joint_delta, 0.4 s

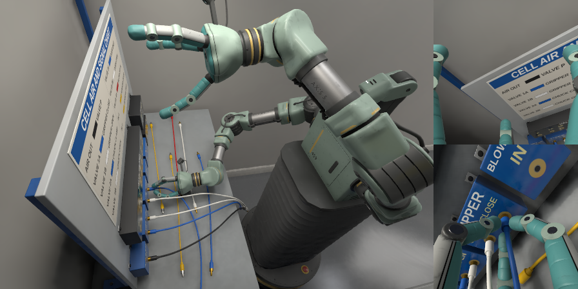R joints 62 24 -89 87 -3 -76 -60, 721 -104 923, 99 1 -12, -12 -1 -99, 14, tips 0 -15 146, 13 6 146, -14 7 146. L joints 139 10 -95 66 -139 81 -51, 656 41 1535, 98 0 -18, 0 -100 0, 142, tips 0 82 147, 71 -41 147, -71 -41 147. Torso joints 360. Base. Camera 639 403 1732, -19 -65 -74, -98 20 8

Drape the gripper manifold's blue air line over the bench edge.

R499501501502499498501509t500496500i505504500m497502500 L503501500504500502501500 B500500500
